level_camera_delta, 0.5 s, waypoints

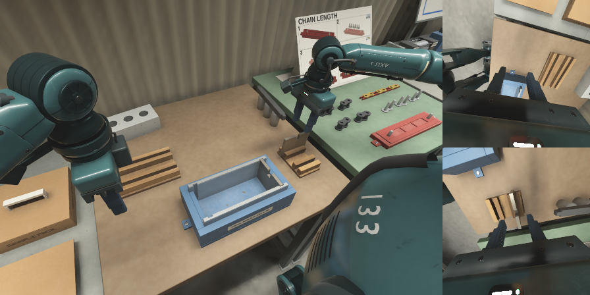R 250 434 518, 0 100 0, -43 0 90, 44. L -174 342 210, -1 100 -1, -44 0 90, 44. Base. Camera 572, 1 72 69, 100 -2 0

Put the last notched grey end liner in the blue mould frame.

R500554499500500500480 L500500500 B500500500
